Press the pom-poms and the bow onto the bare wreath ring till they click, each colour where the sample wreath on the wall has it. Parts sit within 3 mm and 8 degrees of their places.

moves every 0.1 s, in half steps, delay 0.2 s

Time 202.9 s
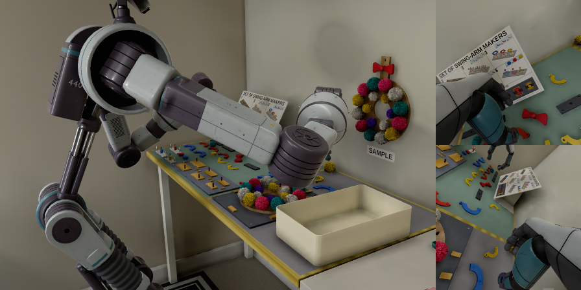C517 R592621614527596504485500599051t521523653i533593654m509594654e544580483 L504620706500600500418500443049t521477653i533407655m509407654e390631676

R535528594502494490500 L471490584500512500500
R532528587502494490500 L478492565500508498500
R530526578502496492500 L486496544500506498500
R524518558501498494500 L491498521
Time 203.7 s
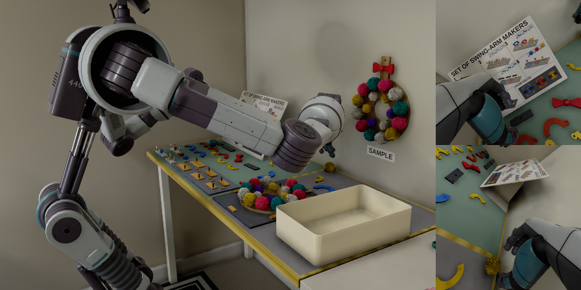C517 R605631649536593507479501598051t521522653i533593654m509594654e548585518 L495618732500600499411500454049t521477653i533407655m509407654e381623687

hold
R504518501
R507538504t500501500i500499500m500498500e495508505
R505558503t500504500i500496500m500495500e492516508
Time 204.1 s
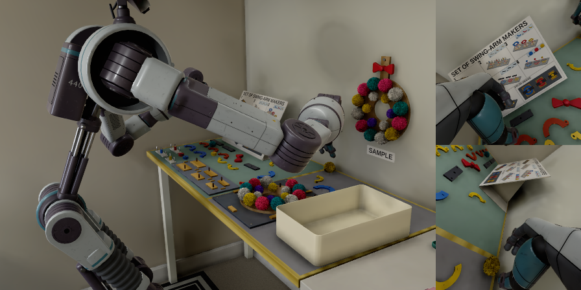C517 R605632649537593507479500598051t521522653i533593654m509594654e548585518 L495617732500600500411500454049t521477653i533407655m509407654e381623687

R504562501m500495500e488522508 L502500500
R500556500t500504500i500496500m500495500e489522506
R500536500t500503500i500496500m500495500e491514504
R500518500t500503500i500496500m500495500e496506501
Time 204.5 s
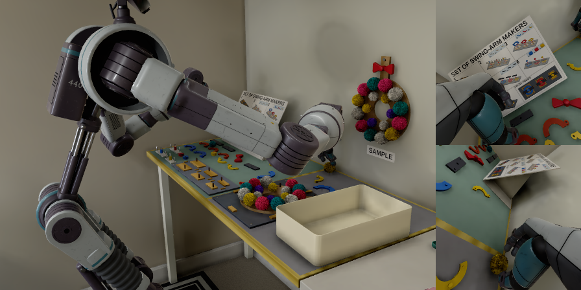C517 R606643650536593507479501598044t521525653i533590654m509590654e546588520 L495618732500600500411500454049t521477653i533407655m509407654e381623687

Rt500503500i500496500m500495500
Rt500499500i500496500m501500500
Ri500496500m500501500
R500502500i500496500
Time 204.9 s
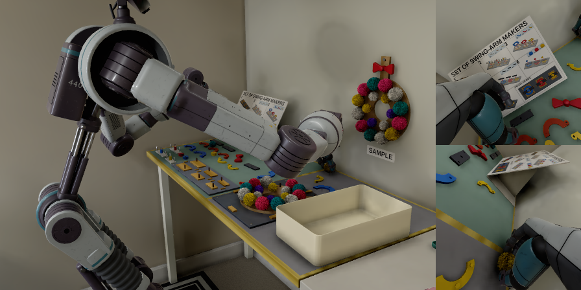C517 R606647650537593508479500598036t521528653i533585654m509584655e545590521 L495618732500600500411500454049t521477653i533407655m509407654e381623687

Rt501505499i501500500m500497499
Rt501513498i500498499m500494498
hold
R500498500t501512498i499495499m500494498
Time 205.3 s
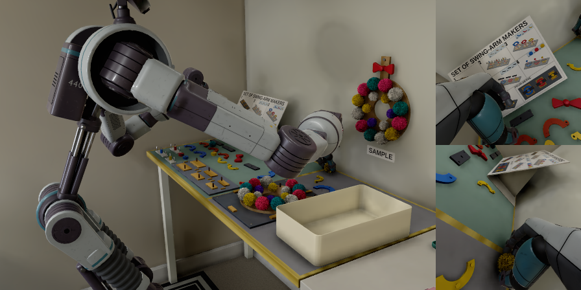C517 R606647650537593508479500598036t521527653i534582654m509585654e545590521 L495618732500600500411500454049t521477653i533407655m509407654e382623687

R500482500t501513498i499494499m499493498
R498462498t501513497i499493498m499492497
R486442489t501514497i499492498m499491498
R468432477502502500500t501514497i499492498
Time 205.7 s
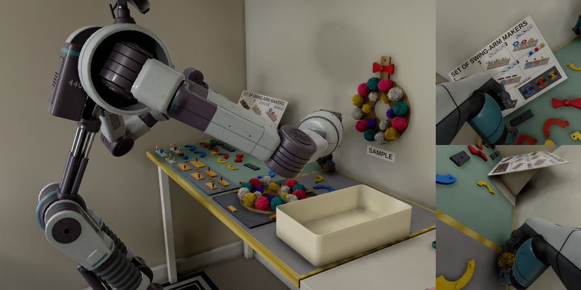C517 R606646650537593507479500598031t522531653i533582654m509583654e546590520 L495618732500600500411500454049t521477653i533407655m509407654e381623687

R447440460502504500500t501515497m500492498
R430462444500504502500t501518496i499492498m500491497
R420484437500504502500t501519495i499491498e488502415
R416496435500506502500t501520494i499490497m499490496
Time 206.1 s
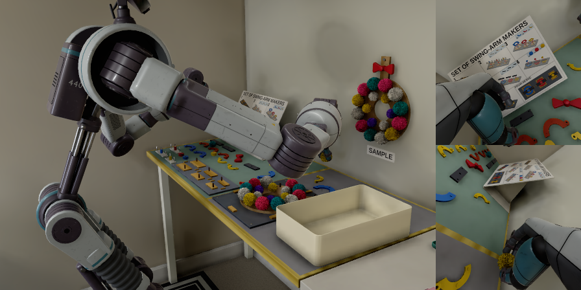C517 R600633645537592508481500598028t522532653i533580654m509581654e547587511 L495618732500600500411500454049t521477653i533407655m509407654e382623687

R416500435500506502500t502521494i499488497m499488496
R414502434500506502500
R416500435
R416502435498504502500
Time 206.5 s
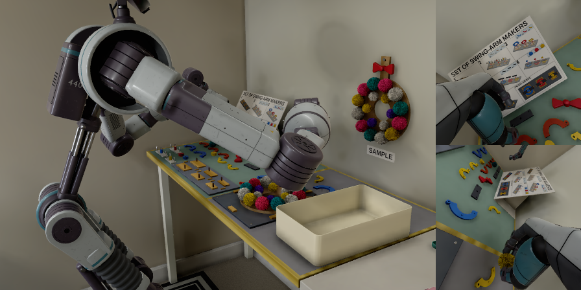C517 R582631631537592506485500599025t521535652i533579654m509580654e543588493 L495618732500600500411500454049t521477653i533407655m509407654e381623687

R416504435498506502500
R416506435500506502500
R423514440500504502500e471498436
R435524451500504502500
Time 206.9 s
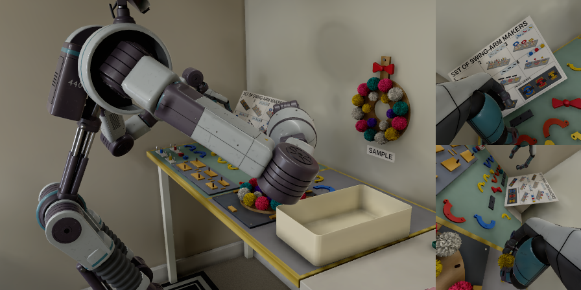C517 R564631617538592504488500599023t521534652i533578654m509578654e537590477 L495618732500600500411500454049t521477653i533407655m509407654e381623687

R460532469
R479532485
R493520496
Rt502515496i499494498m500493497
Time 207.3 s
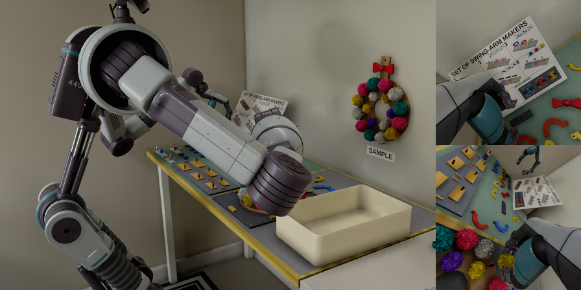C517 R551635606538593504491499600023t521534652i533578654m509578654e531590466 L495617732500600500411500454049t521477653i533407655m509407654e381623687

Rt501514497
Rm500493497
R500500498t501518496i499491498m499491497
R498502498t502522494i499490497m499490496
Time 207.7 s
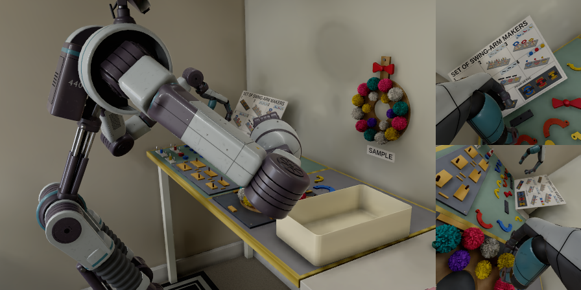C517 R550638606537593503491500600026t521533653i533580654m509580654e530591465 L495618732500600500411500454049t521477653i533407655m509407654e382623687

R499506496t502523494
R499510496m500489496
R500510498
R500510500
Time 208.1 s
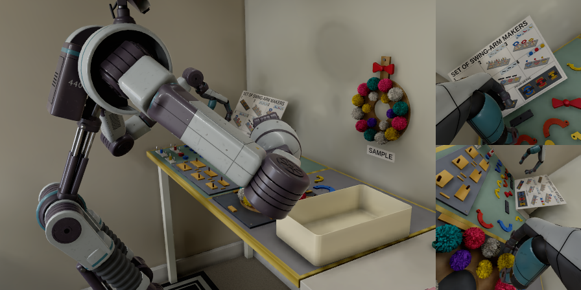C517 R550639605537593503491500600028t521532653i534580654m509580655e529591465 L495618732500600500411500454049t521477653i533407655m509407654e381623687

R500512500
R500514498t503525493i498487497m499486495
R498512498t503529492i498486496m499484494
R498510498t503532490i497484495m499483493
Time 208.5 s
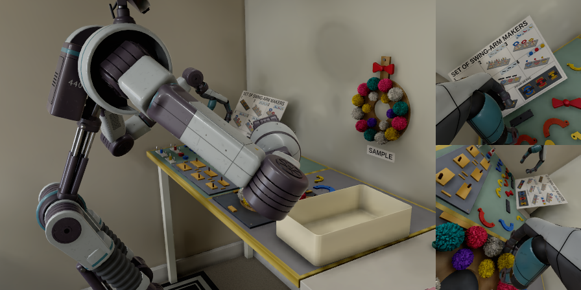C517 R550641605537593504491500600030t521531653i534581655m509582655e529592465 L495618732500600500411500454049t521477653i533407655m509407654e381623687

R498510498t503533489i497483494m499482492
R500510498
R500512498
R500516498
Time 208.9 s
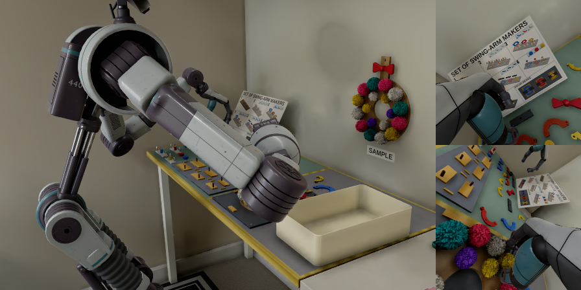C517 R550643605537593504491500600030t522531653i534581655m509582655e528593464 L495618732500600500411500454049t521477653i533407655m509407654e381623687

R500518498
R502522498
R502526498
R502530498
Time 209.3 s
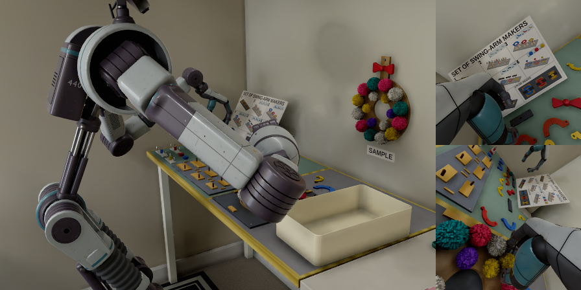C517 R549643605538593504491499600031t521530653i533581654m508582655e528593464 L495617732500600500411500454049t521477653i533407655m509407654e381623687

R502502500500500500500 L504502501
R502502498500500502500
R504504499
hold
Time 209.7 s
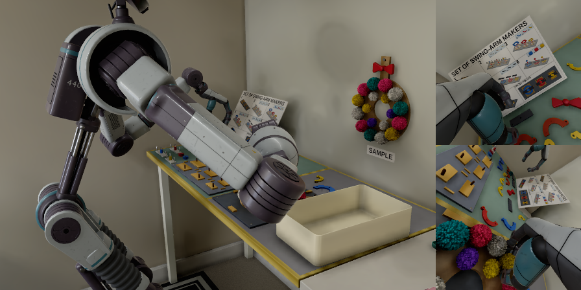C517 R549643605538592504491499600031t520530653i533580654m508582654e527594465 L495618732500600500411500454049t521477653i533407655m509407654e381623687

hold
hold
R502500500
hold
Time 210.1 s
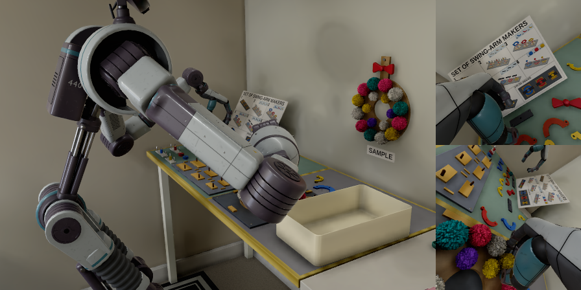C517 R549643605537593504491499600031t521530653i533580654m508582654e528593464 L495618732500600500411500454049t521477653i533407655m509407654e381623687

hold
R500502500
Rt503530491i498487496m500485495
Rt501513497i499494498m500494498
Rt500499500i500501500m499500500
Rm500501500
hold
Rt501500500i500501500m500501500
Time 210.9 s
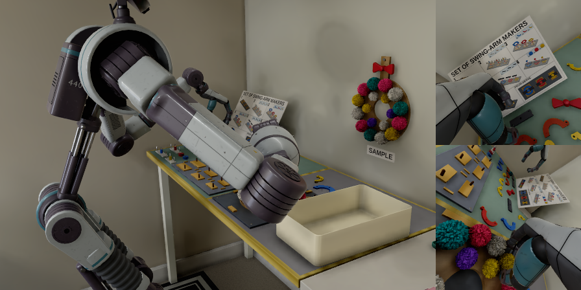C517 R550643605537593504491499600034t521528653i533582654m508583655e528593464 L495618732500600500411500454049t521477653i533407655m509407654e382623687

Rt500498500i500502500m500502500
Rt500495500i500507500m500507500
Rt500496500m501507500
Rt501500500m501504500
R500498500t501502500
R500484500
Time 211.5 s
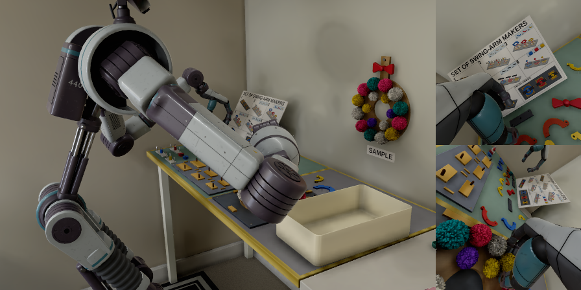C517 R550644605537593504491499600045t521523653i534588654m508589655e528593464 L495618732500600500411500454049t521477653i533407655m509407654e381623687

R502468498498502500500t500502500
R502448511498502502500t500501500
R500432529499502504500t500499500i500502500m500501500
R497440561499502506500t500495500i500505500m500504500
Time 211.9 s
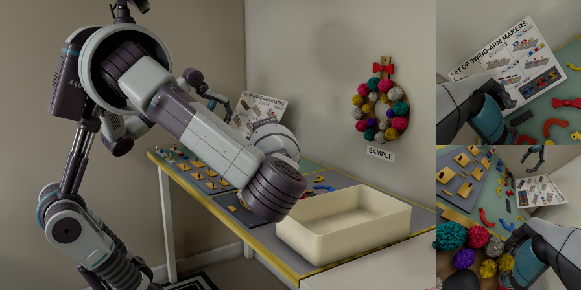C517 R550640605538593503492500600044t521525653i534589654m509590655e528592465 L495618732500600500411500454049t521477653i533407655m509407654e382623687

R497464589498504508500t500492500i500508500m500508500
R495484607500506510500t500490500i500510500m500510500
R496494612499508512500t500489500i500511500m500511500
R496498610500506510500t500489500i500511500m500510500e519520617
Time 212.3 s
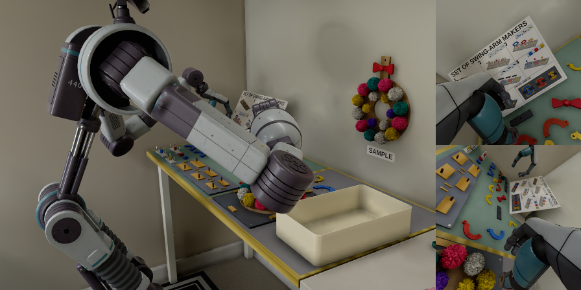C517 R549629617534594502494500600053t521521653i534594654m509595655e535594478 L495617732500600500411500454049t521477653i533407655m509407654e381623687

R494498609500506510500t500489500i500511500m500510500e514514614
R494500609500506510500t500490500i500510500m500510500e508512612
R494500609502506509500
R494500609502506509500
